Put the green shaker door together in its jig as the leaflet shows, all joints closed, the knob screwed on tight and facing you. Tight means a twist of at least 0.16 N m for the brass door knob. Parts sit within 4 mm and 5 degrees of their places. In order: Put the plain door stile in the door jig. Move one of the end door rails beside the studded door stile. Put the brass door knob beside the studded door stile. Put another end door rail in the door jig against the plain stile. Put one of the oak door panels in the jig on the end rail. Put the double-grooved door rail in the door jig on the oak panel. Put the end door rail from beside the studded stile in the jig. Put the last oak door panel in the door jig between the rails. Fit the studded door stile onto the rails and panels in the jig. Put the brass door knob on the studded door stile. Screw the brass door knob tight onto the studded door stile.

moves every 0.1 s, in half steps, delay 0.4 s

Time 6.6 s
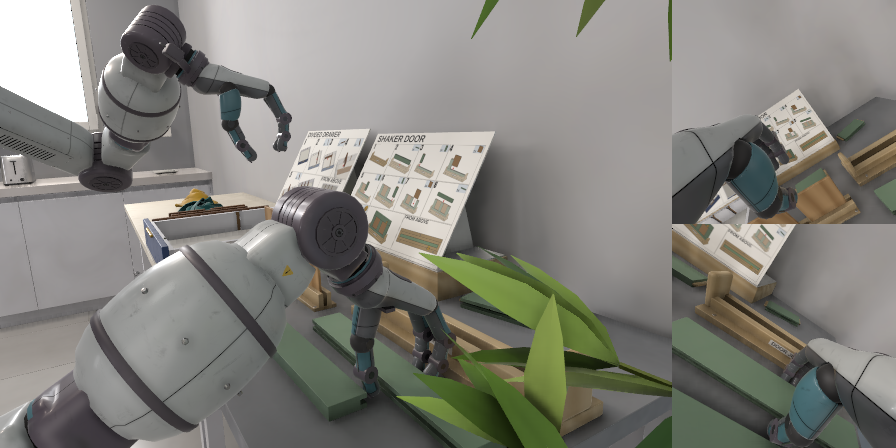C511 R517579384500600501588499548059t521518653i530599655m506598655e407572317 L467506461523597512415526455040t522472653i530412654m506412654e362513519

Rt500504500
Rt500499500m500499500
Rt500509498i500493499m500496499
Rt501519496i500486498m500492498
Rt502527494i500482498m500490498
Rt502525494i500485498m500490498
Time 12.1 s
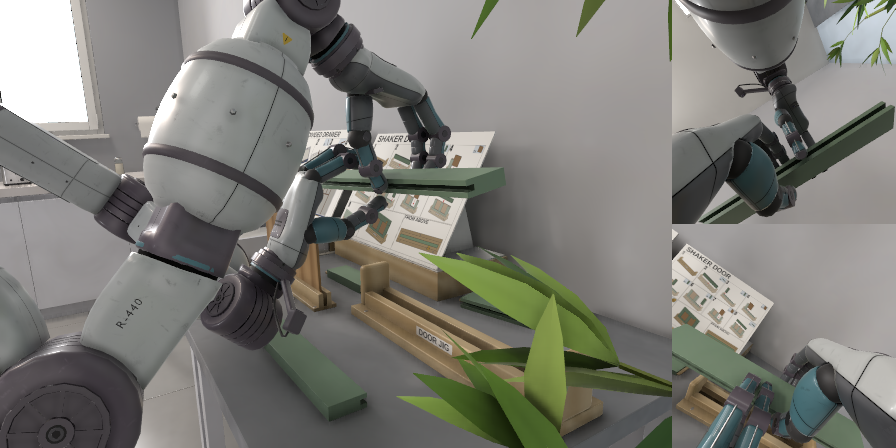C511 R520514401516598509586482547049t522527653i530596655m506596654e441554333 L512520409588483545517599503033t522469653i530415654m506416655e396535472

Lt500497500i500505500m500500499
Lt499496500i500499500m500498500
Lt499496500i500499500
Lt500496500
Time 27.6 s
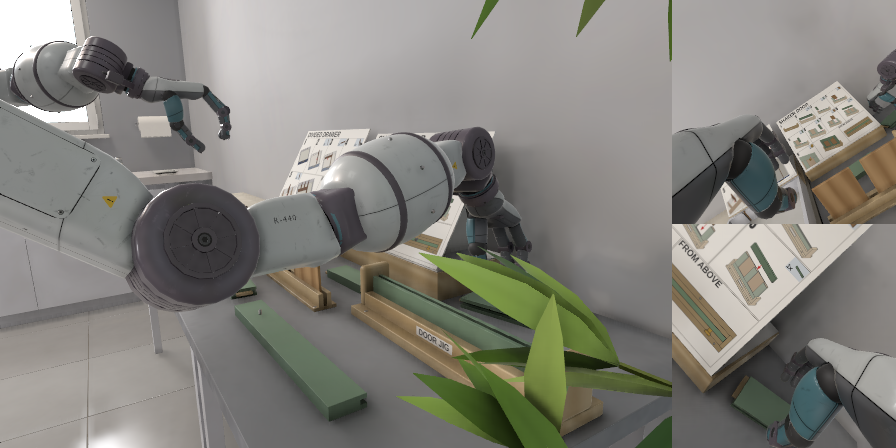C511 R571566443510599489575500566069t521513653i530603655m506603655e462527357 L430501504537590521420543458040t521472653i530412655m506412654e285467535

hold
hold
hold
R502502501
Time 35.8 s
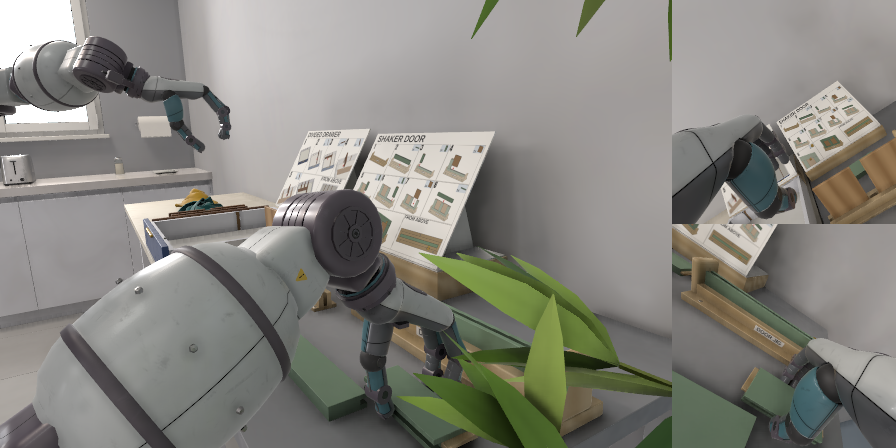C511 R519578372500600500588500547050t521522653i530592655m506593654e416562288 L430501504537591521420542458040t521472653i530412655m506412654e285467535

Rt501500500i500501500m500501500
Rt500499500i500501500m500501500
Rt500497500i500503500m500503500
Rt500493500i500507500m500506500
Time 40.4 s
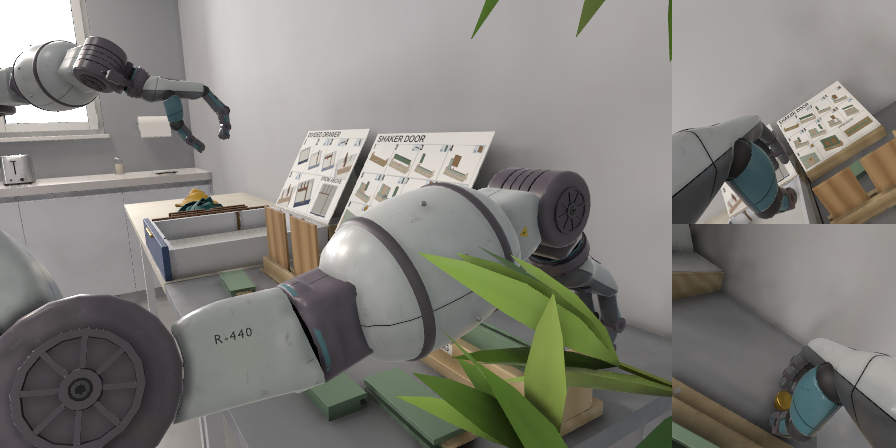C511 R576577388501600501588499547038t521528653i530587655m506587654e456541320 L430501504537591521420542458040t521472653i530412655m506412654e285467535

Rt500503500i500495500m500495500
Rt500504500i500494500m500495500
Rt500504500i500499500m500495500
Rt500499500m500495500
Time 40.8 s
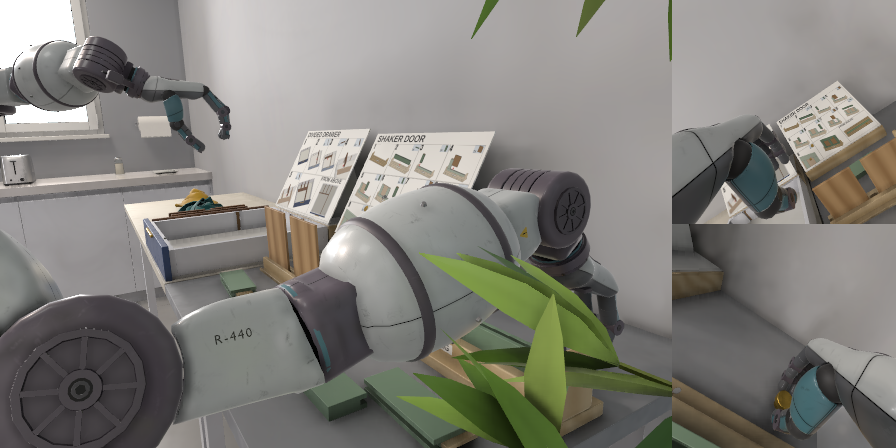C511 R576577388501600501588499547029t522532653i530581655m506581654e456541320 L430501504537591521420542458040t521472653i530412655m506412654e285467535

Rt500503500i500496499m500499500
Rt500508498i500492498m500499499
Rt501512497i500492498m500499498
R500500500m500498498
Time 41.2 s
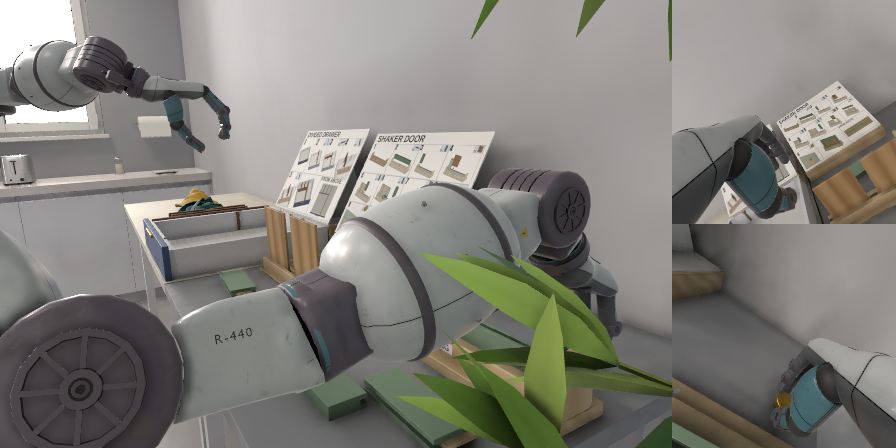C511 R576577388501600501588499547023t522534653i530578655m506576655e456541320 L430501504537591521420542458040t521472653i530412655m506412654e285467535

Rt501511498i499492498m500496499
hold
Ri499491498
Rt501512497
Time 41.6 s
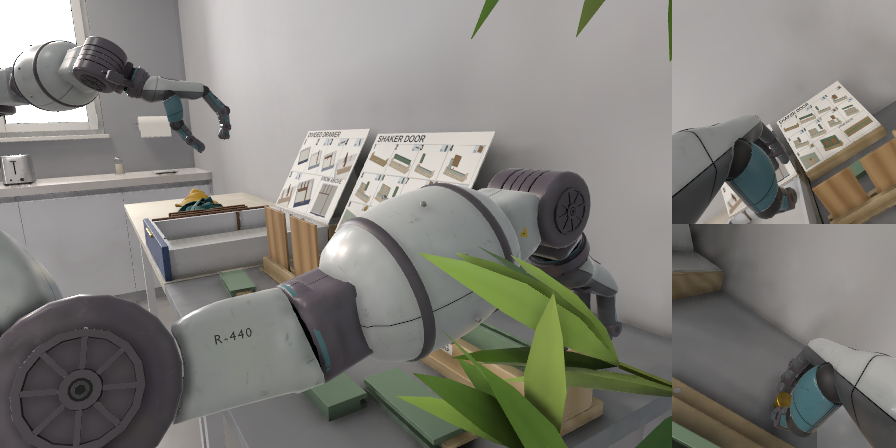C511 R576577388501600501588499547021t522535653i530576655m506576654e456541320 L430501504537591521420542458040t521472653i530412655m506412654e285467535

Ri500491497
R500488500t501513497
R498464501
R490436501i499491497
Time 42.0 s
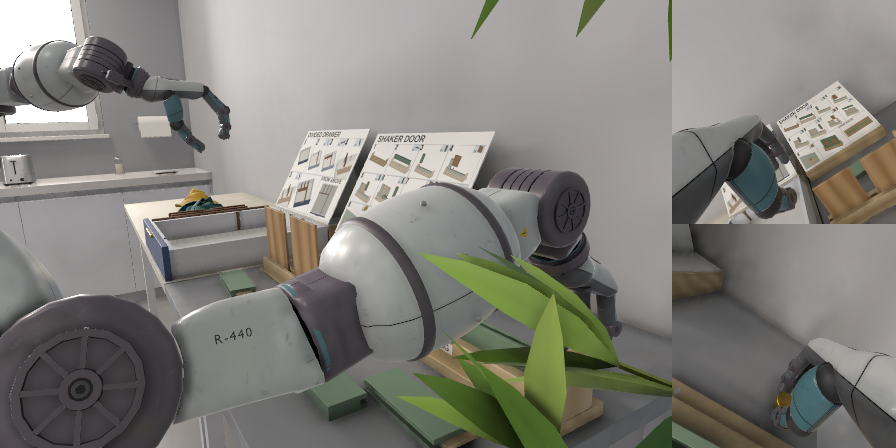C511 R576577389501600501588499547020t521535653i530576655m505575654e456541320 L430501504537591521420542458040t521472653i530412655m506412654e285467535

R474422503t501514496i499490497m501496498
R448422507t502515496
R417430514
R391442519
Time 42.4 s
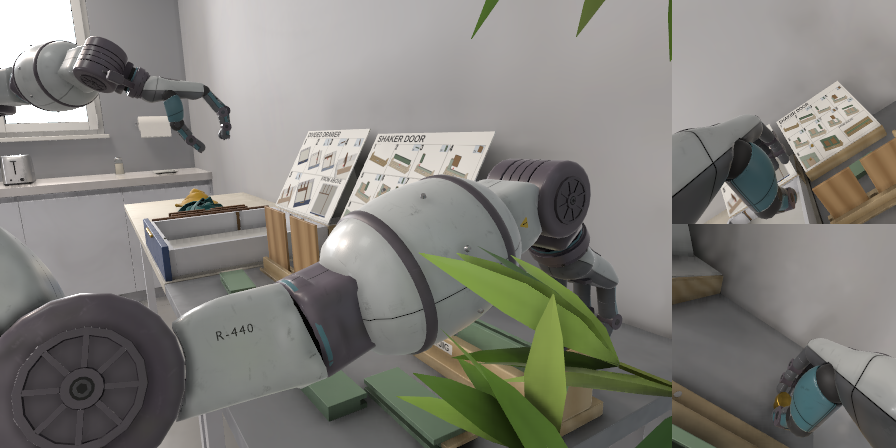C511 R576572389501600501588499547020t521535653i530576655m505575655e456540320 L430501504537591521420542458040t521472653i530412655m506412654e285467535

R377452521e455540482
R373466523
R369486524
R367512524
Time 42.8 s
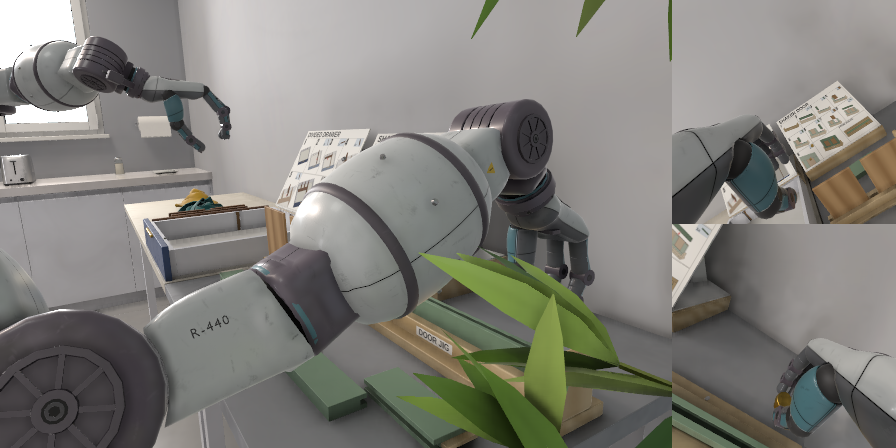C511 R567559390502600501588498547020t521535653i530576655m506575654e454542316 L430501504537591521420542458040t521472653i530412655m506412654e285467535

R369530524
R378542523
R387550521
R409556516 L500500500
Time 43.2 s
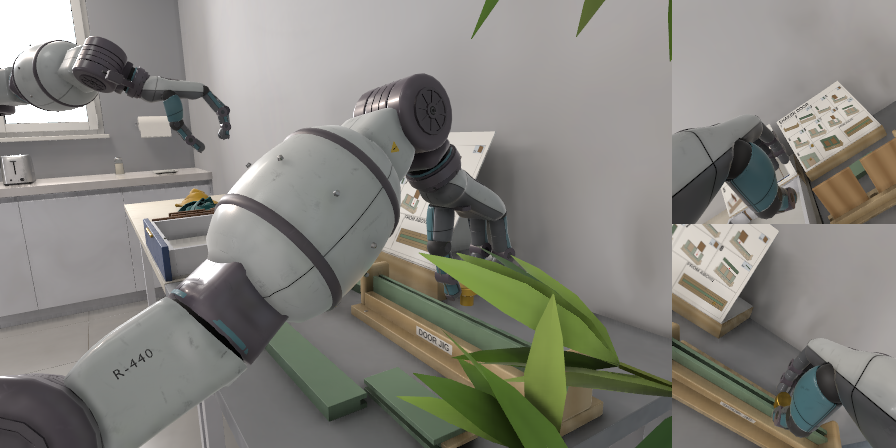C511 R538552395502600501588498547020t521535653i530576655m506575654e444550312 L430501504537591521420542458040t521472653i530412655m506412654e285467535

R441560511
R471560507
R488558503
R496544501
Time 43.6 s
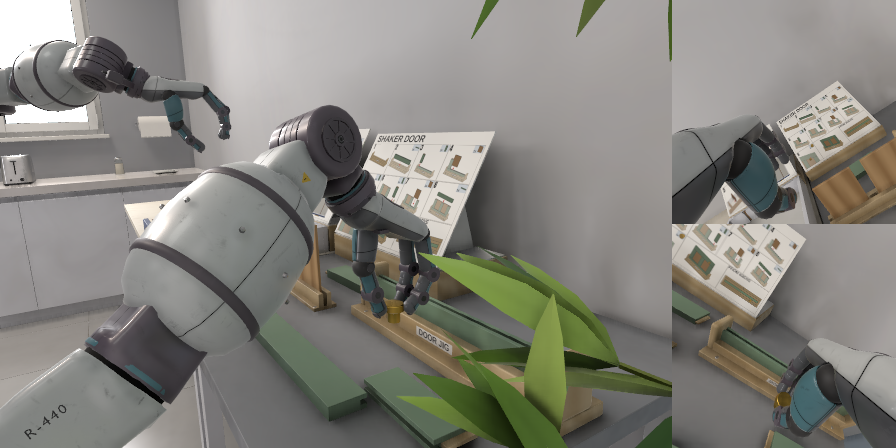C511 R517558398502600501588498547020t521535653i530576655m506575654e430560308 L430501504537591521420542458040t521472653i530412655m506412654e285467535

hold
hold
hold
R499504498
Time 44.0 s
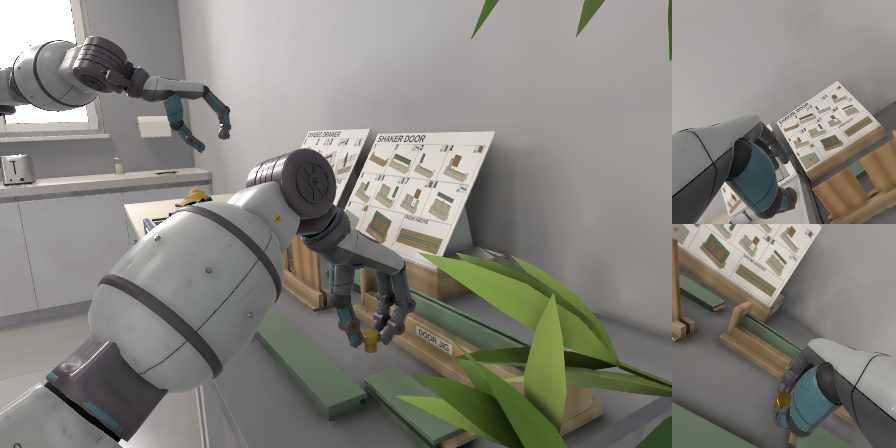C511 R509571400501600501588499547020t521535653i530576655m506575654e421564306 L430501504537591521420542458040t521472653i530412655m506412654e285467535

R499508498
R499510498
R500510500
R500510500499500502500
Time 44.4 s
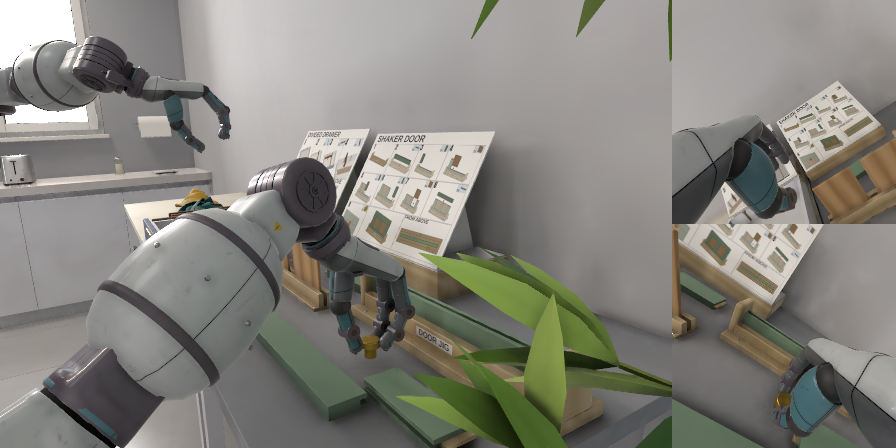C511 R509573400501600501588499547020t521535653i530576655m506575654e420565306 L430501504537591521420542458040t521472653i530412655m506412654e285467535

R500510500
R500508500
R500510500
R500510500
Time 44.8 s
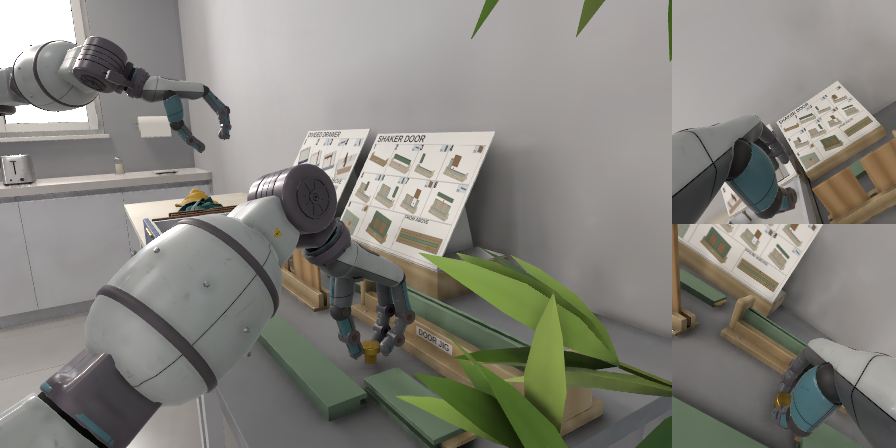C511 R509575400501600501588499547020t521535653i530576655m506575654e419565305 L430501504537591521420542458040t521472653i530412655m506412654e285467535

R500500500
hold
hold
hold
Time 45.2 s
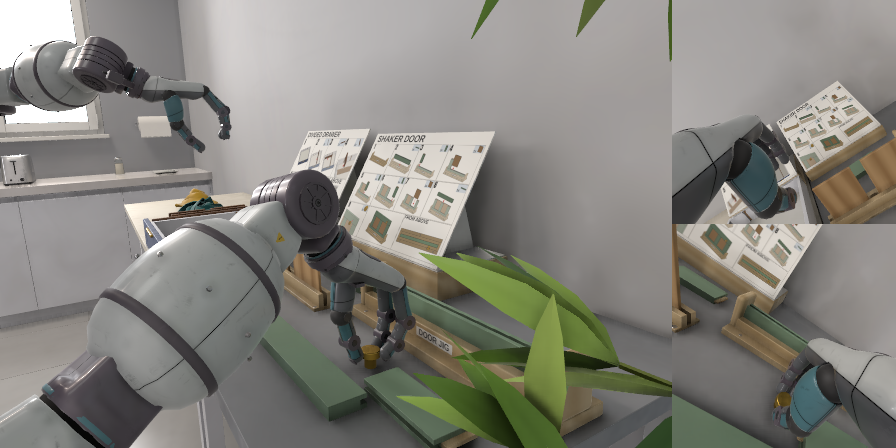C511 R509576400500600500588500547020t521535653i530576655m506575654e419565305 L430501504537591521420542458040t521472653i530412655m506412654e285467535

hold
hold
R500500500t502513497m500497499
Rt501506499i500495499m500498500
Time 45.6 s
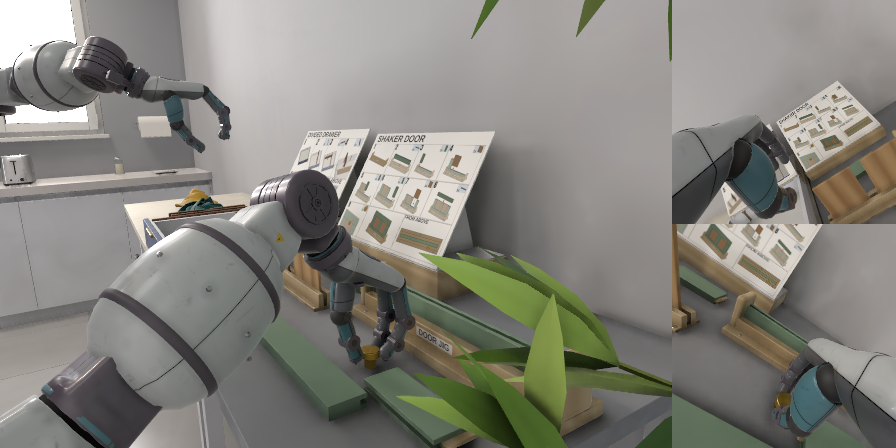C511 R509576400500600500588500547020t521535653i530576655m506575654e419565305 L430501504537591521420542458040t521472653i530412655m506412654e285467535

Rt500499500i500501500m501500500
Rm500501500
Ri500501500
Rt500500499i500501500m500501500
Rt500499500i500502500m500502500
Rt500495500i500507500m500508500
Rt500491500i500511499m500512499
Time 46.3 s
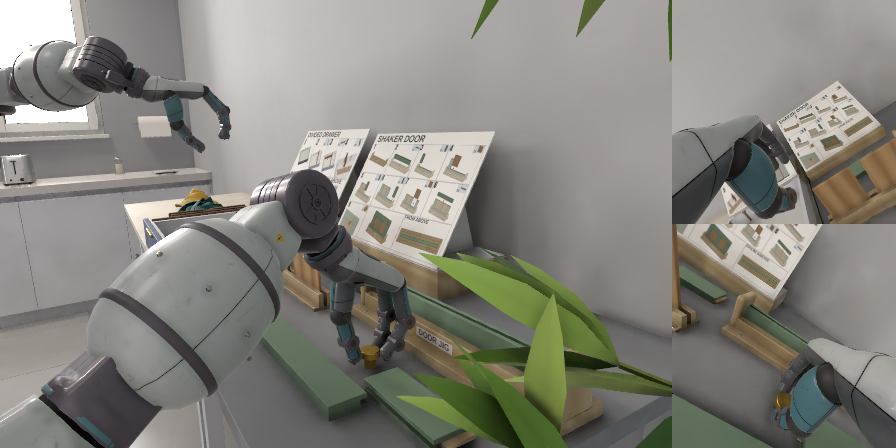C511 R509576400500600500588500547023t521533653i530577655m506576655e419565305 L430501504537591521420542458040t521472653i530412655m506412654e285467535

Ri500510499m500511500
Rt500496500
Rt500500501
Rt500501500
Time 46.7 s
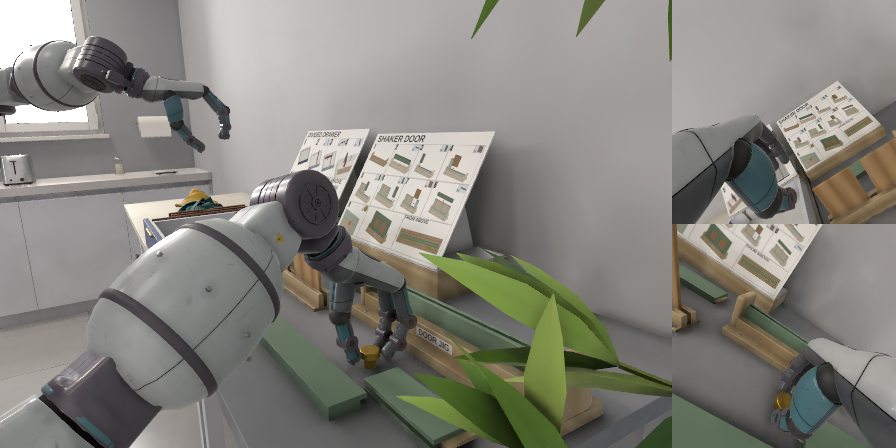C511 R509576400500600500588500547031t521530653i530582655m506582654e419565305 L430501504537591521420542458040t521472653i530412655m506412654e285467535

R500480500
R501454502
R500430515500498500500t500497500i500504500m500504500
R499424532500498500500t500493500i500507500m500507500
R497418561t500491500i500509500m500509500
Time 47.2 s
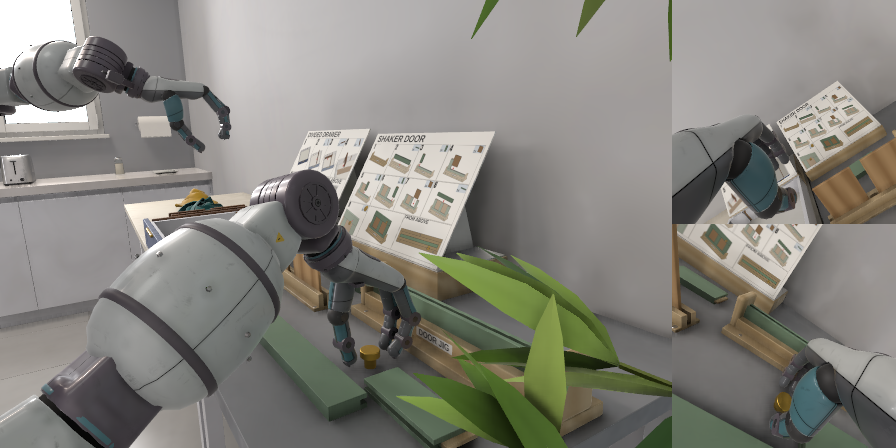C511 R509576400500600500588500547045t521525654i530590654m506590654e419565305 L430501504537591521420542458040t521472653i530412655m506412654e285467535

R495414589
R494414608500498500500
R494414614
R493422619500496500500e555458611
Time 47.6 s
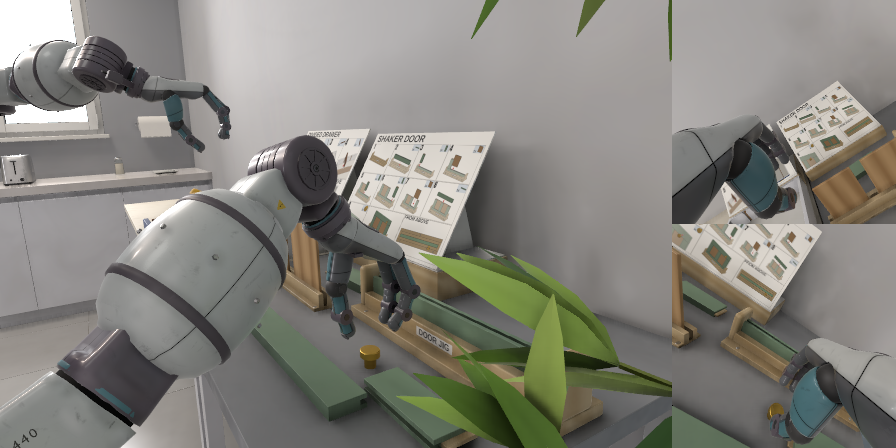C511 R509565403500600500588500548051t521523653i530594654m506594655e424563309 L430501504537591521420542458040t521472653i530412655m506412654e285467535

R493432627e566442591
R493458633e568436574
R494486637500498500500e573428551
R492524638502496499500e562436542
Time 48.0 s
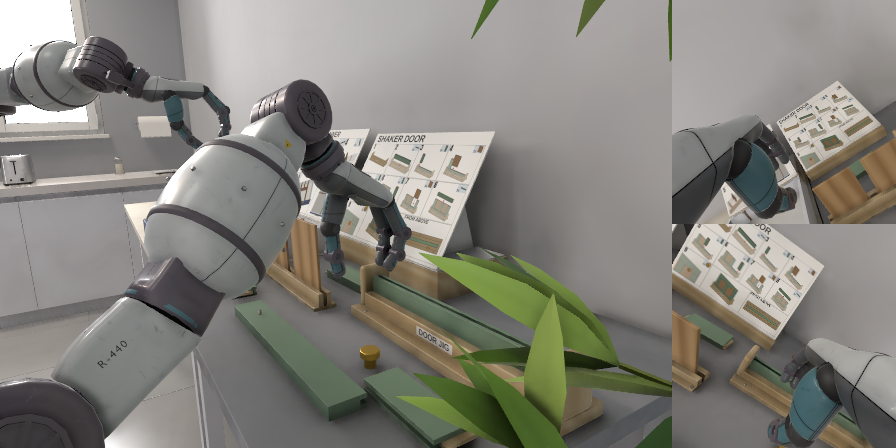C511 R508548422500600501587500548063t521516653i530600654m506600655e435558329 L430501504537591521420542458040t521472653i530412655m506412654e285467535

R495548631e549442538
R492572623e529458542
R494584616504498501500e504476555
R494590606e481496564
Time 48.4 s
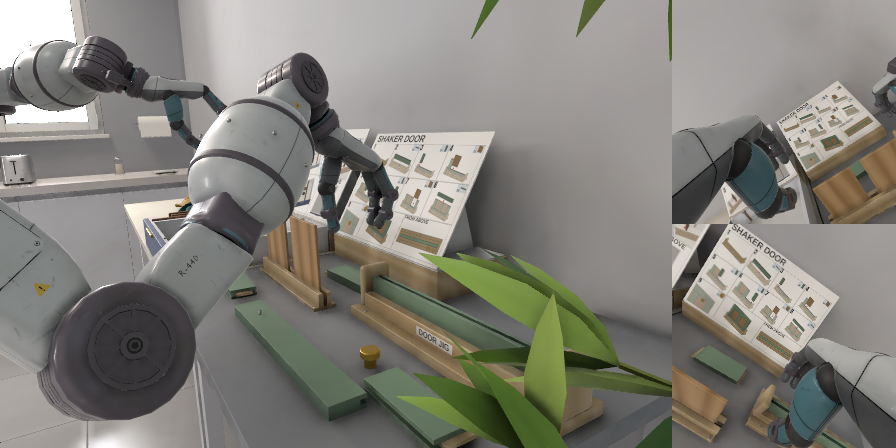C511 R506538449500600500587500550063t521516653i530600654m506600655e449546345 L430501504537591521420542458040t521472653i530412655m506412654e285467535

R494586600504496499500
R495568581
R497552559
R499530534
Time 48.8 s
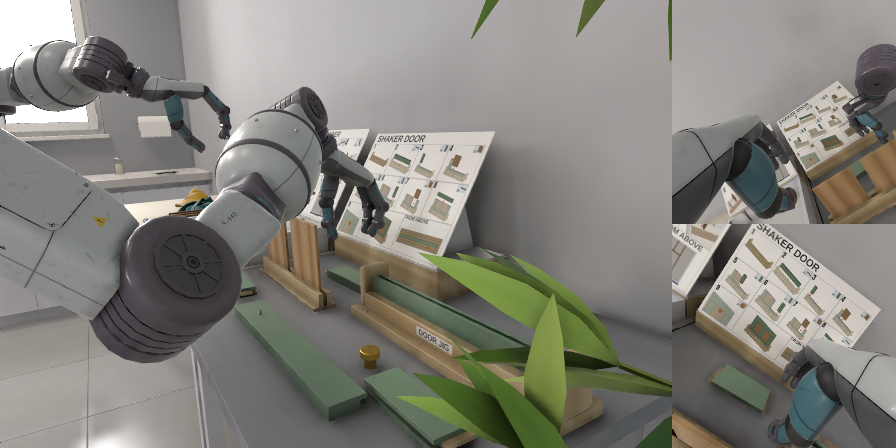C511 R505550474500600499586500551063t521516653i530600654m506600655e456535355 L430501504537591521420542458040t521472653i530412655m506412654e285467535

R500516513
hold
hold
hold
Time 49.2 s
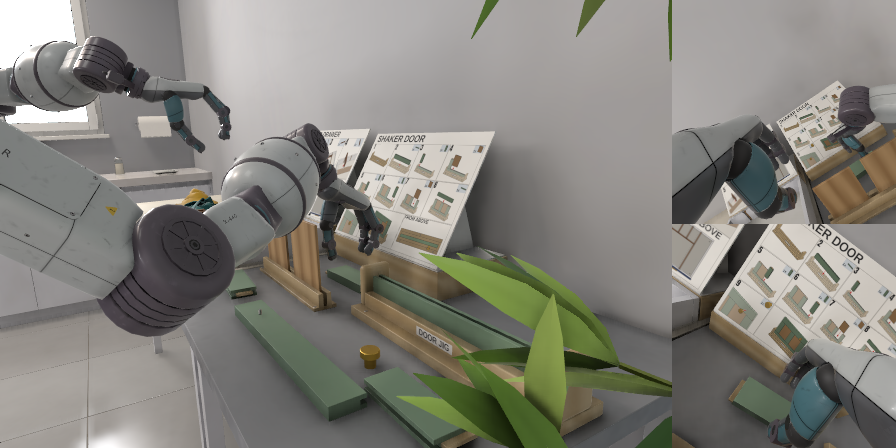C511 R504564491500600499585500553063t521516653i530600654m506600655e451535368 L430501504537591521420542458040t521472653i530412655m506412654e285467535

R501520498
R501538498
R501550498
R500542500502502499500
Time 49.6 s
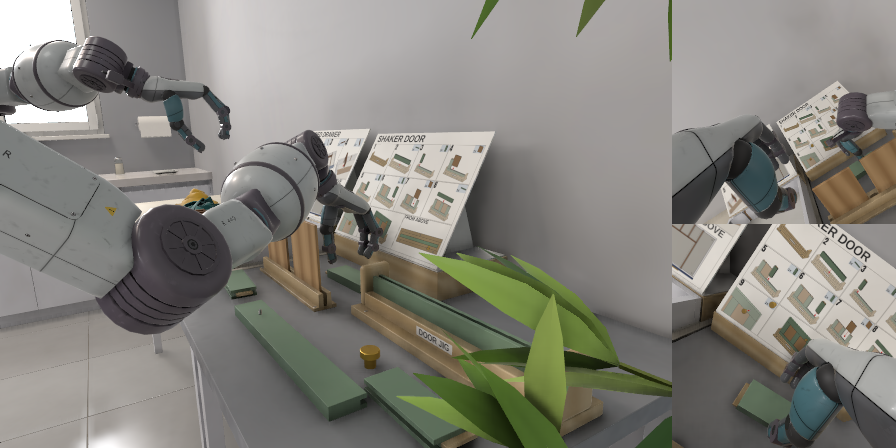C511 R504566493500600501585499553063t521516653i530600654m506600655e450535369 L430501504537591521420542458040t521472653i530412655m506412654e285467535

R499540498
R498536501
R500522500
hold
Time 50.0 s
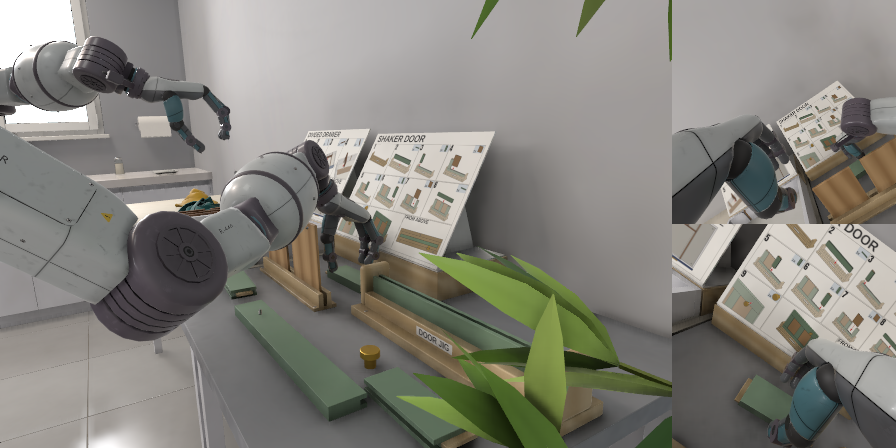C511 R504572492500600501585499553063t521516653i530600654m506600655e448537368 L430501504537591521420542458040t521472653i530412655m506412654e285467535

hold
R500500500
Rt500506500i500497500m500496500
Rt500507500i500495500m500495500
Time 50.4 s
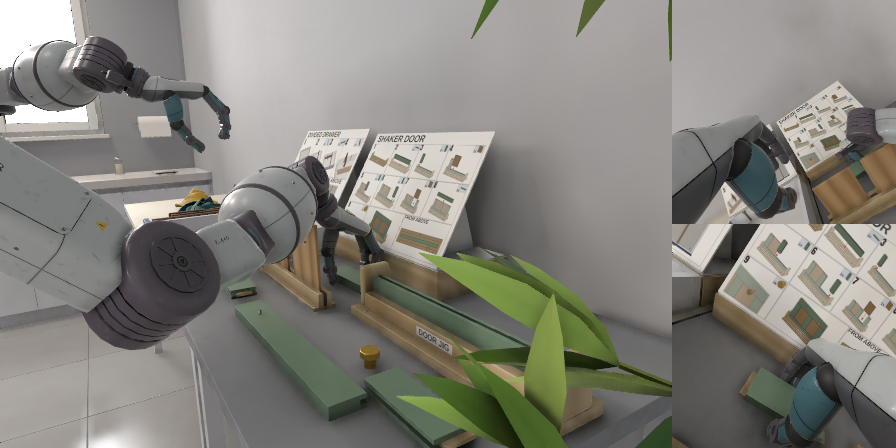C511 R504578492500600501585499552063t521516653i530600654m506600655e446540368 L430501504537591521420542458040t521472653i530412655m506412654e285467535

Rm500495500
Rt500504500i500496500m500495500
Rt500504500i500495500m500495500
Rt500499500i499500500m500501500
Rt500505499i500498500m500499499
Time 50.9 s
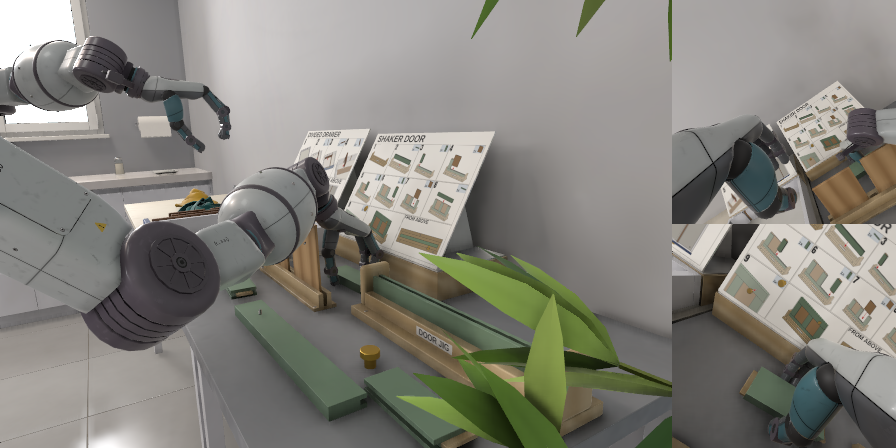C511 R504579492501600501585499552059t521519653i530598654m506598655e446540368 L430501504537591521420542458040t521472653i530412655m506412654e285467535

Rt501511499i500495500m500497499
Rt501516498i500491499m500494499
hold
Rt501515497i500490498m500493498
hold
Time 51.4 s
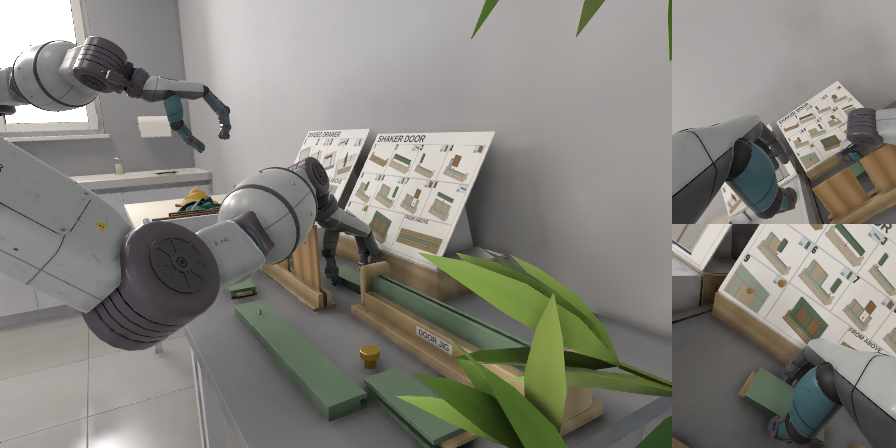C511 R504579492500600501585499552053t521522653i530595654m506595655e446540368 L430501504537591521420542458040t521472653i530412655m506412654e285467535

Rm500493499
hold
hold
R500472500e512490497 L517516501497500505500t501497500i500504500m500503500
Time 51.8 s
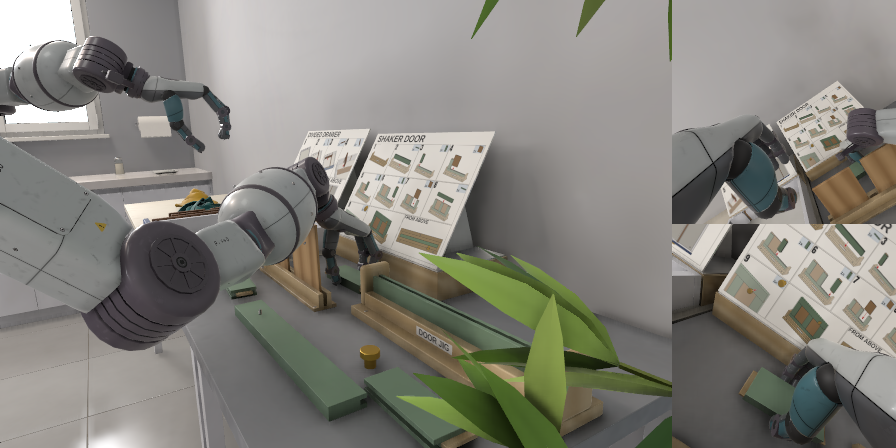C511 R504579492500600501585499552049t521524653i530593654m506594654e446540368 L430501504537591521420542458040t521472653i530412655m506412654e285467535

R501442496504502499500e519488492 L538536501493500512500t501496500i500505500m500505500
R506414484513508496500 L562558505489500520500i500505500
R509412466524518495500 L577574507486500525500t500497500i500505500m500505500
R513416444539530491500 L590584507485500527500t500497500
R513424432552540487500e469560409 L593586506486500529500
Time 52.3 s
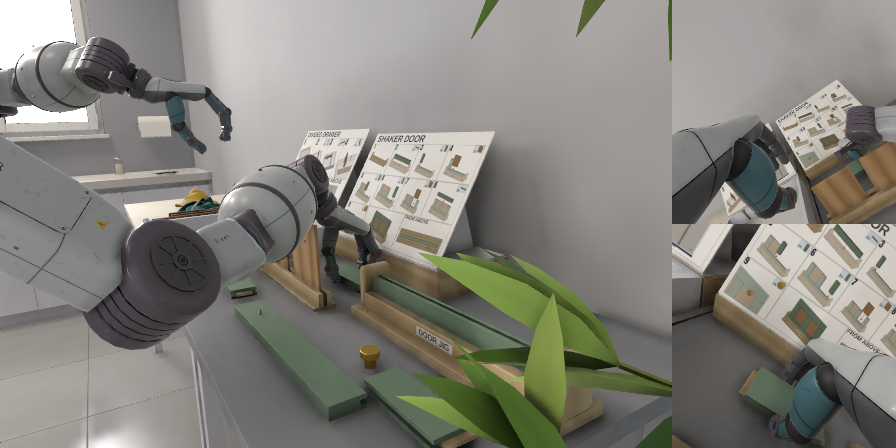C511 R504578492500600501585499552049t522523653i530593654m506593655e447539368 L430502504536591520419541458038t521471653i530412655m506412654e286468536

R514434421560546484500e472556396 L587582506487498527500t500501500
R512432421564548483500e464552406 L576570505488498524500t500496499i500504499m500502499
R511434424562548484500e443558427 L559556503491500517500t500501500i500501500m500501500
R510440426562548484500e420566455 L540542503493500512500
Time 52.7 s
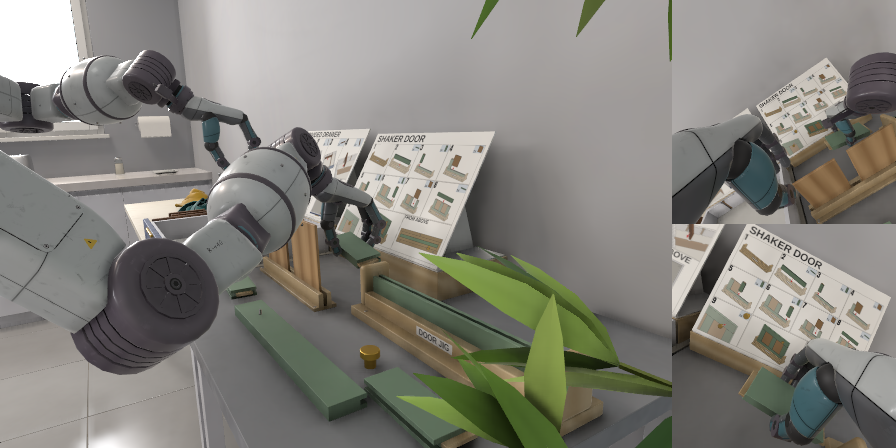C511 R506558485508597521592485537049t522523653i530593654m506593655e448542359 L447519505518598510413521455027t522466653i530419655m506419654e306478538

R510438428561548482500e431552464 L520522503t500494499i500503499m500502500
R509438431561548482500e443538471 Lt500500501i500499500m500499500
R511440430561548482500e460524478 Li500499500m500499500
R513448432563550481500e468518491 Lt500502501i500497501
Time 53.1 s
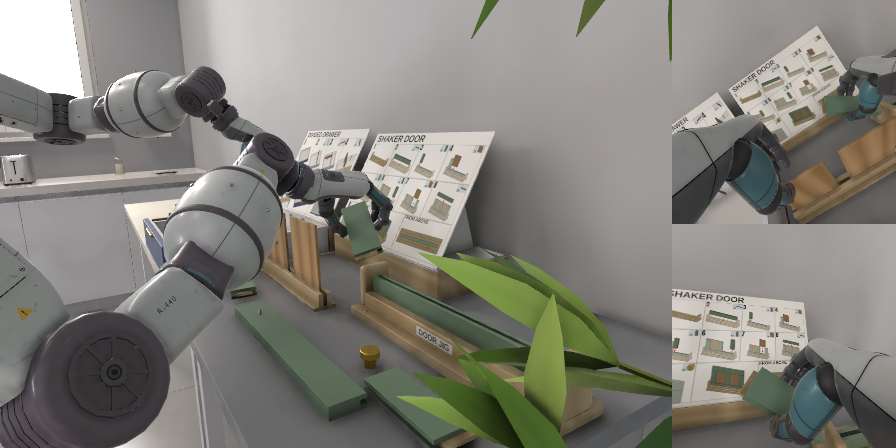C511 R510544471529579554595468495049t522523653i530592654m506593655e440554341 L460533506503600502412503453024t522465652i530421654m506420654e327486537

R514474435563550481500e479512494
R514502440561548482500e467518508 Lt500499500
R513538444558546483500e445528520
R511566451554542484500e436530531
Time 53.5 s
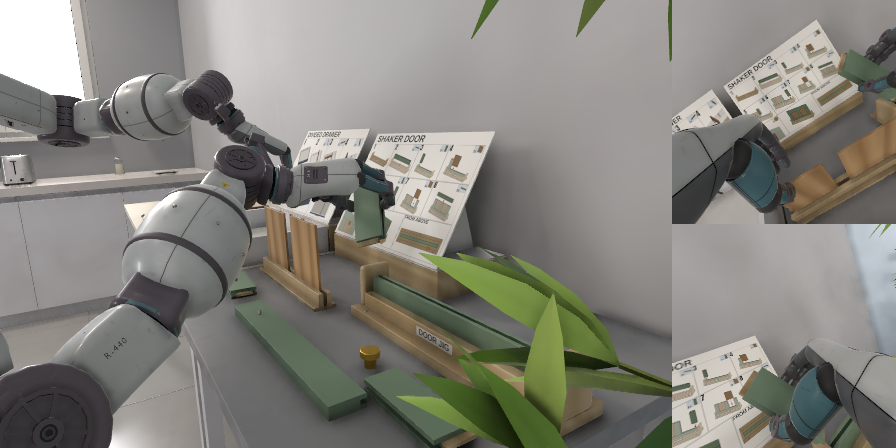C511 R512532459553552567585468457049t522523653i530592654m506593655e428562334 L462534506501600501412502453024t521465653i530421654m506420654e330487536

R508574462540534488500t500516498e448522528
R505562474529522492500
R504536486515512496500
hold
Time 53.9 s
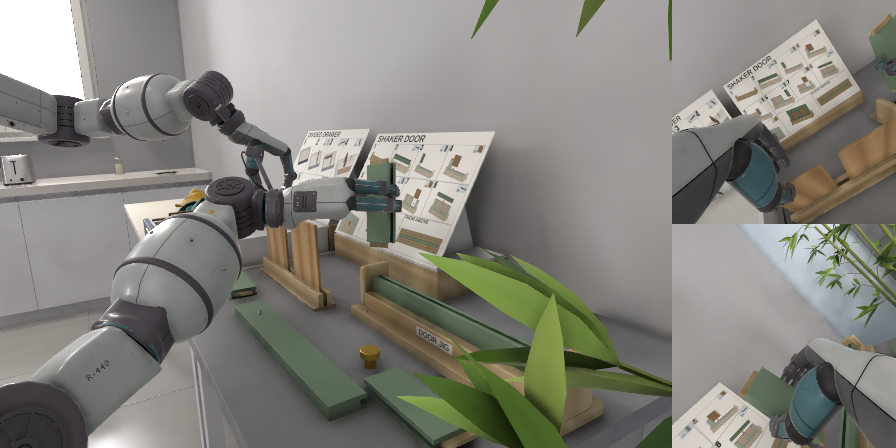C511 R517531445580513558559489420049t521523653i530592654m506593655e421566335 L462534506501600501412502453024t522465653i530420655m506420654e330487536

R500502500500502500500
hold
hold
hold
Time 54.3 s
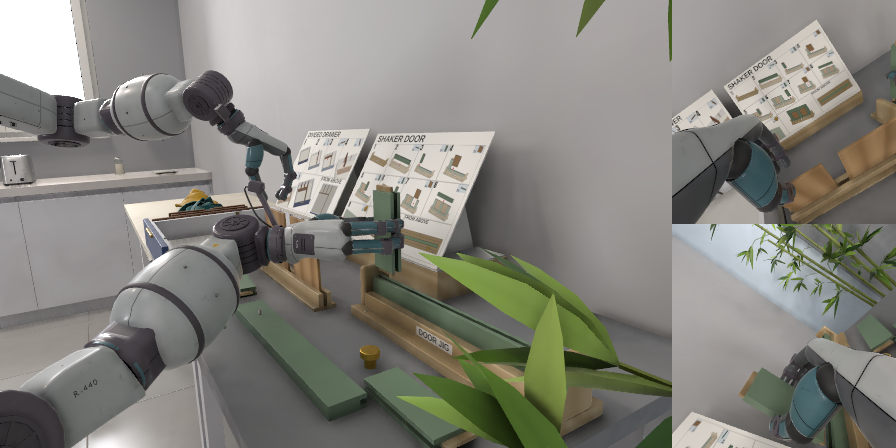C511 R518541439588499548548501412049t521523653i530592654m506593655e413569338 L462534506501600501412502453024t522465653i530420655m506420654e330487536

hold
hold
hold
L500498500
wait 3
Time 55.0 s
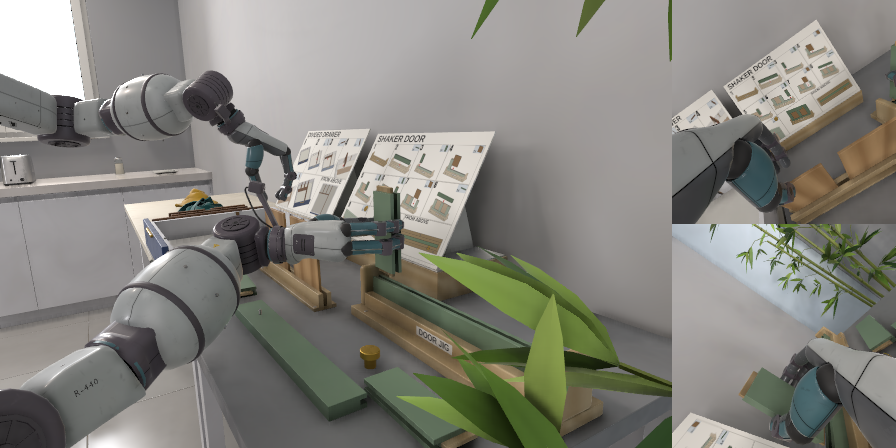C511 R518541439588500547547501412049t521523653i530592654m506593655e413569339 L462534506501600501412502453024t522465653i530420655m506420654e330487536

hold
R501502502
R501506504
R499510504498498501500
R499510504
R499510502
R498510501
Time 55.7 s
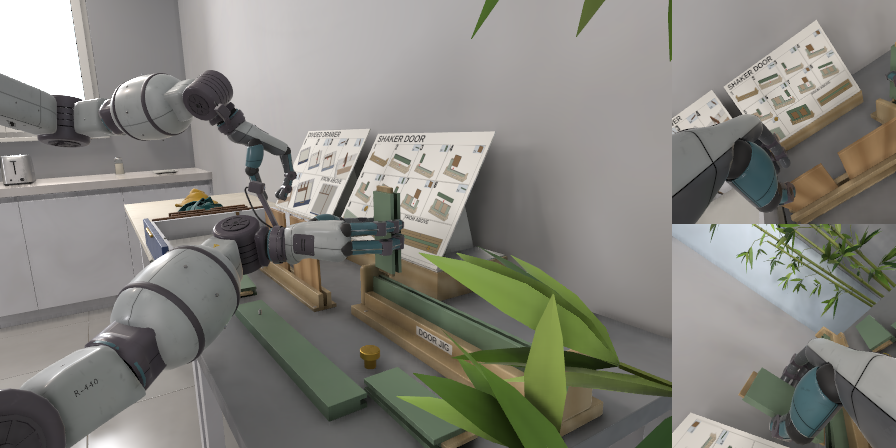C511 R518541440588500547547501412049t521523653i530592654m506593655e413569339 L462534506501600501412502453024t522465653i530420655m506420654e330487536

R500512500
R500512500
R501508502
R497504505
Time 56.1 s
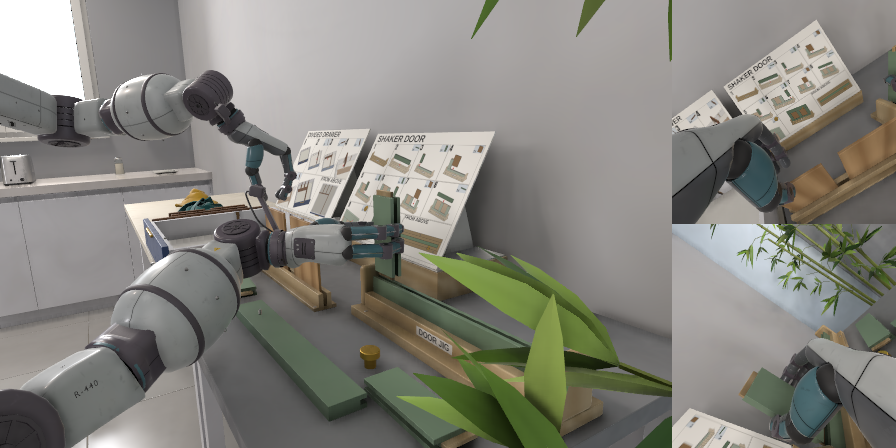C511 R518543440588500548548500412049t521523653i530592654m506593655e413569339 L462534506501600501412502453024t522465653i530420655m506420654e330487536

R495502506
R495500506
R497504505
R501504502
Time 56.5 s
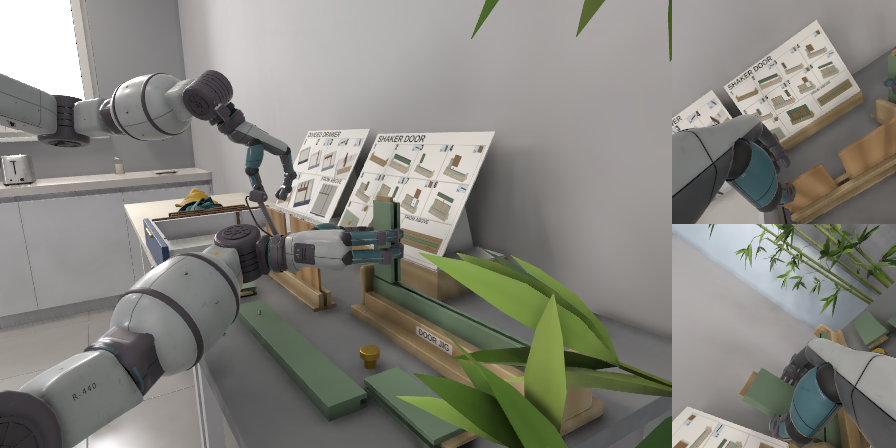C511 R518545441588500548548500412049t521523653i530592654m506593655e412570339 L462534506501600501412502453024t522465653i530420655m506420654e330487536

Rt502516497
R500500500
hold
hold
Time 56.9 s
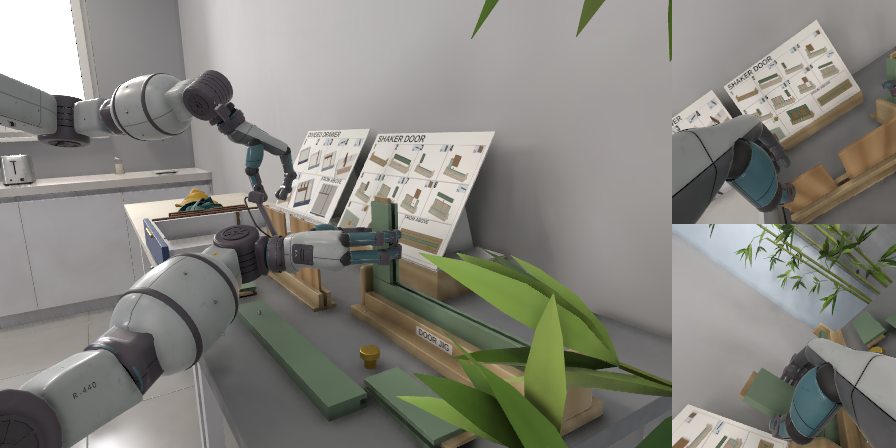C511 R517546442588500548548500412049t520523653i530592654m506593655e412570340 L462534506501600501412502453024t522465653i530420655m506420654e330487536

hold
hold
hold
L500526500
L498552501499500498500
